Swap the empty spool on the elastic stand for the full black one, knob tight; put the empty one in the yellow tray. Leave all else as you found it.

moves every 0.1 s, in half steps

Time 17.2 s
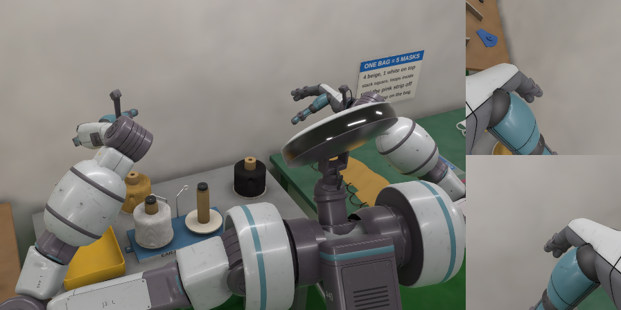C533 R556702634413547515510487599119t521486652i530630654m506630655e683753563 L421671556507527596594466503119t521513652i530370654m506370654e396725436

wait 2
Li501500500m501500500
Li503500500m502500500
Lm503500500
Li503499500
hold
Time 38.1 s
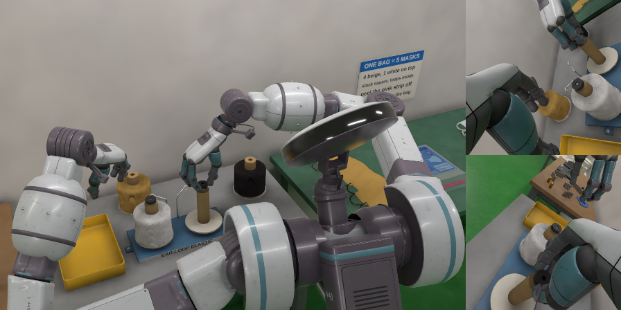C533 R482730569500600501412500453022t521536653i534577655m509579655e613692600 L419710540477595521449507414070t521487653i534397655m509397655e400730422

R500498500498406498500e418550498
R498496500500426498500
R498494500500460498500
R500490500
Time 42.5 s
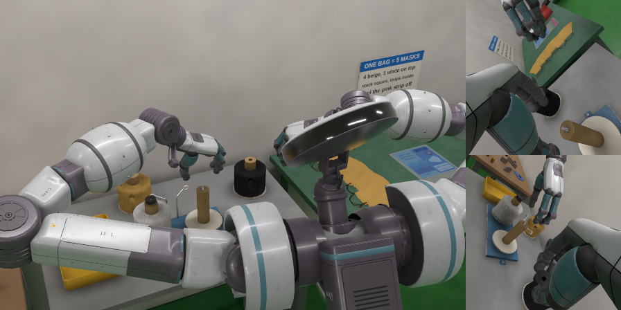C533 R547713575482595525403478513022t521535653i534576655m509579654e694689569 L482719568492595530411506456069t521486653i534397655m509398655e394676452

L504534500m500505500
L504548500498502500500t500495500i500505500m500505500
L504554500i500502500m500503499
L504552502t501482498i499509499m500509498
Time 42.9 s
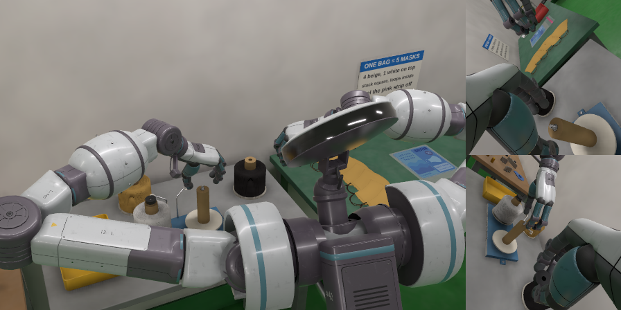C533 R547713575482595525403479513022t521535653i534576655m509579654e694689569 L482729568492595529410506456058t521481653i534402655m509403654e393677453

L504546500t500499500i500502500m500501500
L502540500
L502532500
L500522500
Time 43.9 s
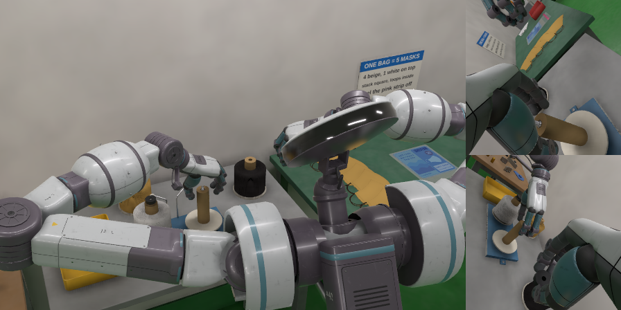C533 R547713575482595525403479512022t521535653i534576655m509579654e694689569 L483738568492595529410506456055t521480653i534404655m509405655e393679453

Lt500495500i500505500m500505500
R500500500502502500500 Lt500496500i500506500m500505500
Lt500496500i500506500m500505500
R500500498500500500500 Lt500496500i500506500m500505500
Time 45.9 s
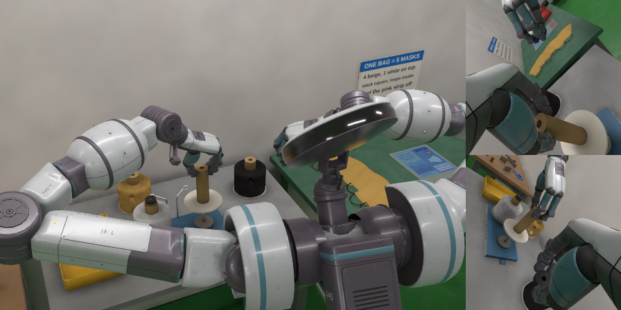C533 R547713575482595525403478513022t521535653i534576655m509579654e694689569 L483715568492595530410506456028t521468653i534422655m509419655e394673453

L492400499
L479406494500496500500
L455428485500490498500
L422462476500482498500
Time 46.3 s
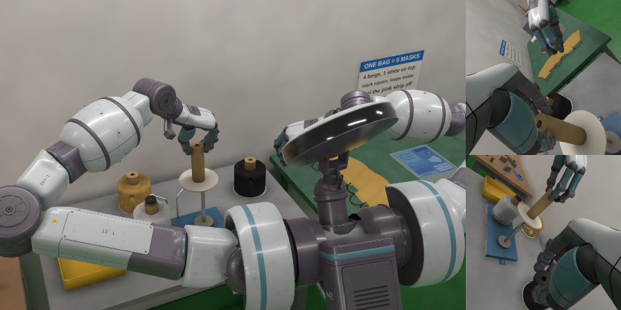C533 R548713575482595525403478513022t521535653i534576655m509579654e694689569 L479696567491595530411506454028t521468654i533421655m509419655e395670450

L399492470500476500500
L391504466500474500500
L393504466500474500500
L395504468498474502500
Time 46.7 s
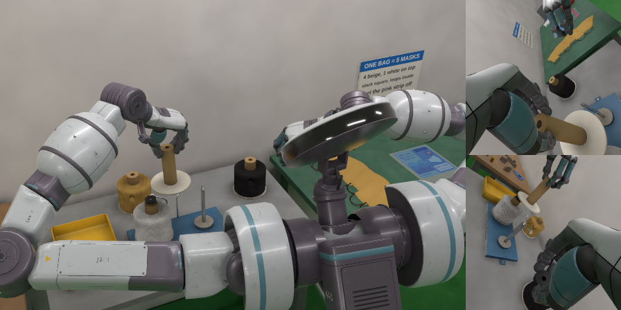C533 R547713574482595525403478513022t521535653i534576655m509579654e694689569 L457695560488595528421508440028t521468654i533421655m509419655e393689439

Rt503513497i498491497 L395504468498474502500
L393504468498474502500
L393506466498474502500
L393510468498474502500
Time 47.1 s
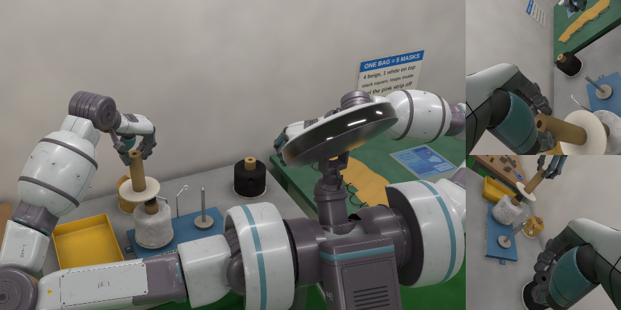C533 R547713575482595525403478513022t522535653i534576655m509579654e694689569 L435696553483595525433507426028t521468654i533422655m509419655e394707433

L399518470498476502500e510568475
L406530471498478502500e514564471
L416546474498480502500
L426558478498482502500
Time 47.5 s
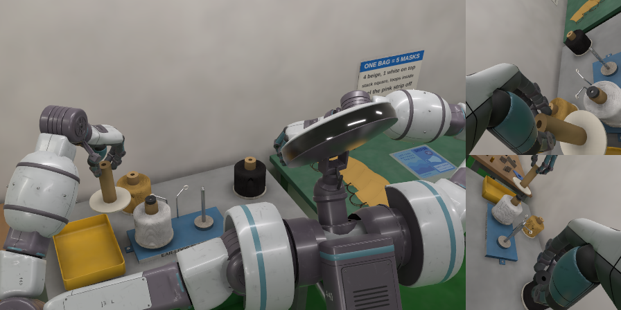C533 R547713575482595525403478513022t522535653i534576655m509579654e694689569 L416701546479595522445507417028t521468654i533421655m509419655e397721428

L438572481498484502500
L447576484500486502500
L455578485500488502500
L459576487500490502500
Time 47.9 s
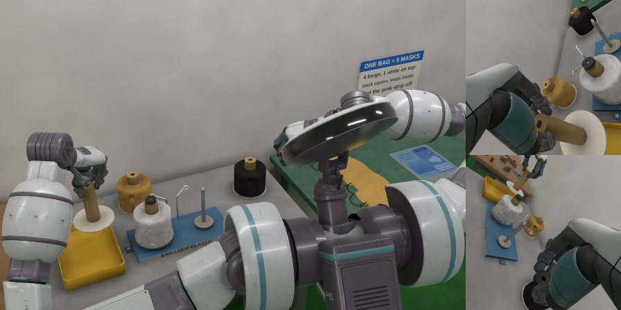C533 R547713575482595525403478513022t522535653i534576655m509579654e694689569 L404716543477595520453507412028t521468654i533421655m509419655e402736422

L467564488500492502500
L477546492500494502500
L488524497498496502500
L496508500
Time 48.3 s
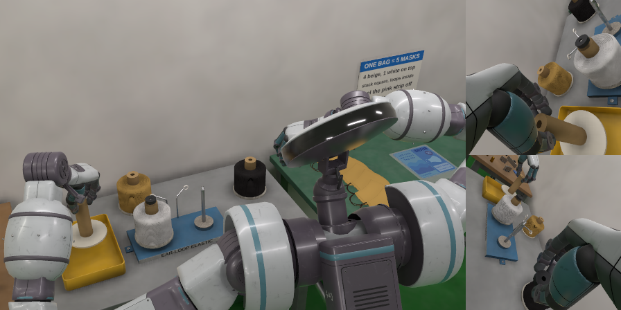C533 R547713574482595525403478513022t522535653i534576655m509579654e694689569 L399726541476595519457507410028t521468654i533421655m509419655e406743419

L500500500
hold
hold
L500506496
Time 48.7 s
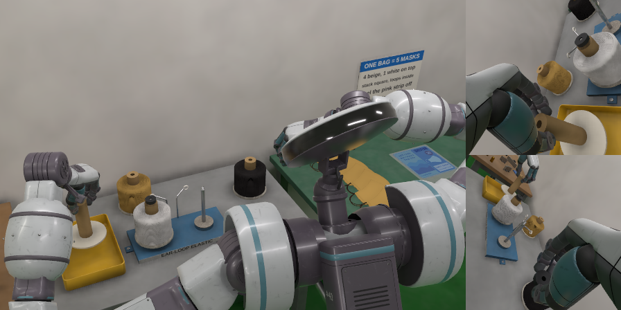C533 R547713575482595525403478513022t522535653i534576655m509579654e694689569 L398726541475595518457506410028t521468654i533421655m509419655e406743419

L499514492
L499530488
L499544486
L499556490e524534476
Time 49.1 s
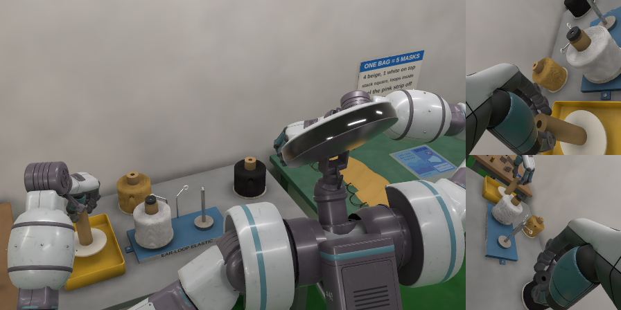C533 R547713575482595525403478513022t522535653i534576655m509579654e694689569 L398733538475595518457506410028t521468654i533421655m509419655e409748417

L502558496e522530476
L502548500
L502538500
L500524500
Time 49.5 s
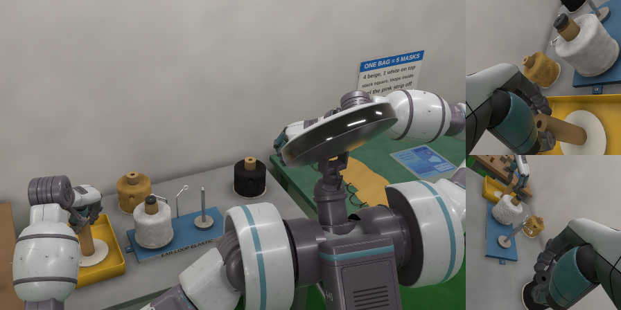C533 R547713575482595525403478513022t522535653i534576655m509579654e694689569 L398743538475595518457506410028t521468653i533421655m509419655e413753413

L500518500
hold
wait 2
L498508500t501490498i500505499m500505498
L498504500t499500500i500501500m500501500
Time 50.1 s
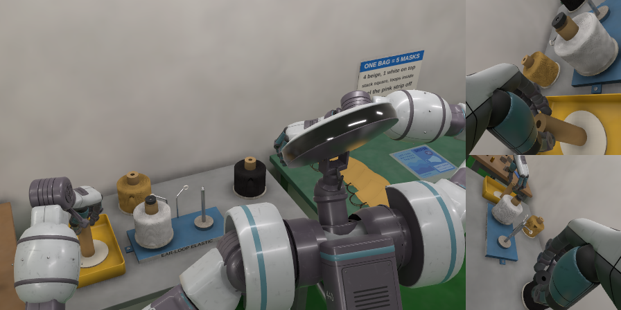C533 R548713574482595525403478513022t522535653i534576655m509579654e694689569 L398743538475595518457506410028t521468653i533422655m508419655e413753413

L498494500t500501500i500499500m500499500
L498476500
L498446500t501500500i500499500m500499500
L502418502t500501500i500498500m500499500
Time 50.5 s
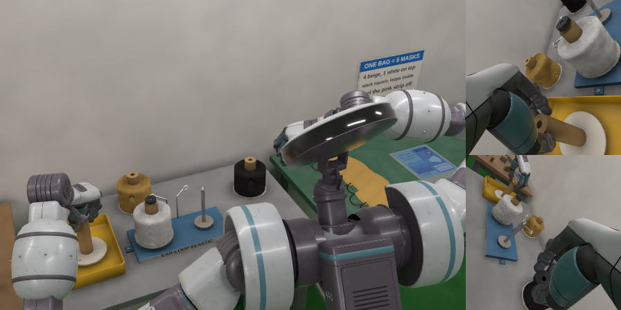C533 R547713575482595525403479513022t522535653i534576655m509579654e694689569 L398738538475595518457506410032t521471654i533420655m508418655e411751414

L513402507502502500500t500504500i500494500m500495500
L525402518502506500500t500507499i500490499m500492499
L549420532500510500500t500509499i500488499m500490499
L570440547500512498500t501509500i500488500m500489500
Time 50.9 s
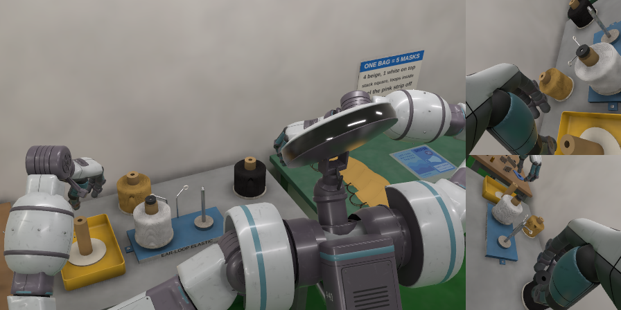C533 R547713574482595525403479513022t522535653i534576655m509579654e694689569 L404719542476595520454507412046t521477653i533411654m508410654e403739421

L586466556502514498500t501507500i500491500m501491500
L595484561504518498500t500503500e474430524
L597498563504518498500t500501500
Rt501513497m500496499 L597500565504518498500
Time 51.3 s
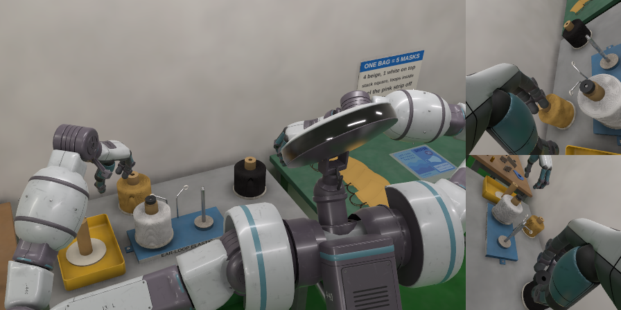C533 R547713574482595525403479513022t522535653i534576655m509579654e694689569 L422715554479595523445508417060t521482653i533402654m509402654e397723427

L597502565502518498500
L597502565502518496500
L597502563502518496500
L597502563500518496500
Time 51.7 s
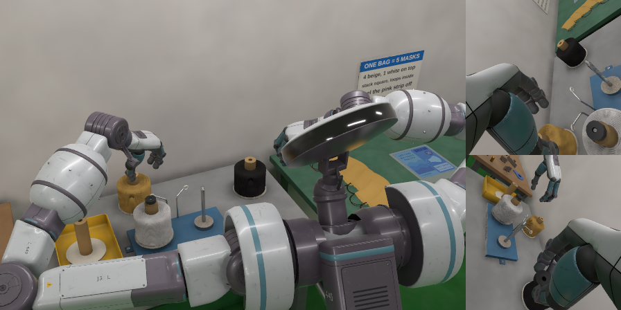C533 R547713575482595525403479513022t521535653i534576655m509579655e694689569 L442715567483595525435508424061t521483653i533402654m509401654e393701436

L597502565498518496500
L595504567498516496500e508366580
L595504567498516494500e515384589
L595506565496516494500
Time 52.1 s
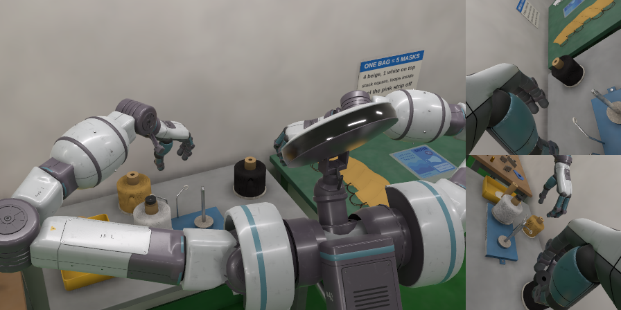C533 R547713575482595525403479513022t521535653i534576655m509579655e694689569 L462716581488596523427507432061t521483653i533402654m509401654e394673452

L593506565494516494500
L595506567494516496500
L596508569492514495500
L596508569492514495500
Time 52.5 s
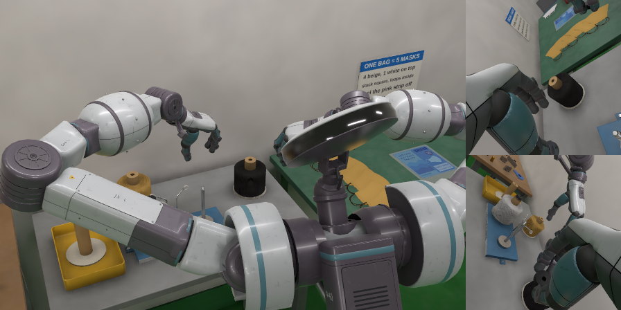C533 R547713574482595525403479513022t521535653i534576655m509579655e694689569 L482717594492598518420505440061t521483653i533402654m509401654e402653475

L594510569490514495500
L594510569488514495500
Rt503513497 L596510569488514495500
L596510569488514495500
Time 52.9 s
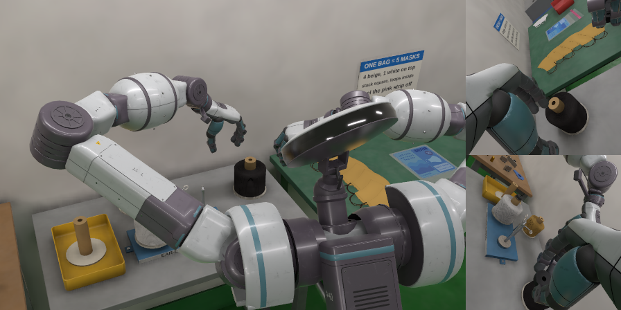C533 R547713575482595525403479513022t521535653i534576655m509579655e694689569 L502720607497599510415503447061t521483653i533402654m509401654e413646500

L587510566488512497500
L579510558488510497500
L557508542492508497500e536526573
L536504525494506496500e514536547
